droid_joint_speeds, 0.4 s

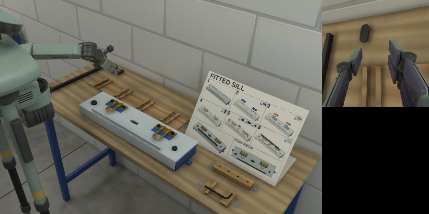R joints -88 101 81 128 118 72 -49, 728 211 93, 65 27 -71, 13 -96 -25, 42. Torso joints 618. Base. Camera -136 -1117 976, 54 60 -59, 74 -67 1

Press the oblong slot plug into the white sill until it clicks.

[0.00, 0.00, 0.00, 0.00, 0.00, 0.00, 0.00, 0.65, 0.000, -0.007, 0.070, 0.000]
